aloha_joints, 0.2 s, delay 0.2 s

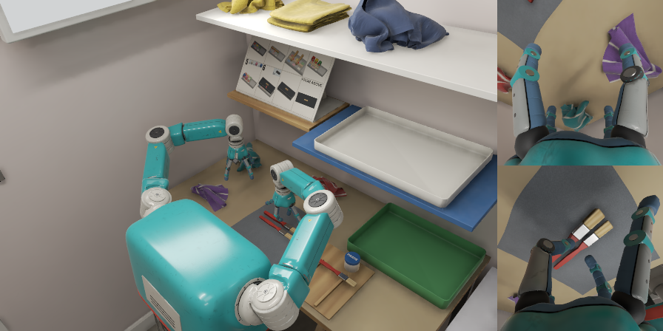R joints 110 11 -90 66 -72 78 74, 465 80 69, 1 0 -100, -100 0 -1, 26, tips 0 -20 123, 91 0 113, 0 20 123, -94 0 110. L joints 86 77 -68 98 -80 93 -139, 487 354 141, 0 0 -100, -100 -1 0, 126, tips 0 73 123, 73 0 123, 0 -73 123, -73 0 123. Torso joints 304. Base. Camera -340 -722 1153, 51 62 -59, 73 -68 -8
[1.504, 1.335, -1.186, 1.707, -1.388, 1.632, -2.419, 1.00, 0.000, 0.073, 0.123, 0.073, 0.000, 0.123, 0.000, -0.073, 0.123, -0.073, 0.000, 0.123, 1.913, 0.194, -1.574, 1.150, -1.256, 1.356, 1.284, 0.21, 0.000, -0.020, 0.123, 0.091, 0.000, 0.113, 0.000, 0.020, 0.123, -0.094, 0.000, 0.110, 0.304, 0.000, 0.000, 0.000]

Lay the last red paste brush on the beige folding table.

[1.501, 1.334, -1.188, 1.707, -1.390, 1.629, -2.419, 1.00, 0.000, 0.073, 0.123, 0.073, 0.000, 0.123, 0.000, -0.073, 0.123, -0.073, 0.000, 0.123, 1.870, 0.464, -1.578, 1.522, -1.316, 1.315, 1.380, 0.21, 0.000, -0.019, 0.123, 0.094, 0.000, 0.110, 0.000, 0.020, 0.124, -0.097, 0.000, 0.108, 0.305, 0.000, 0.000, 0.000]
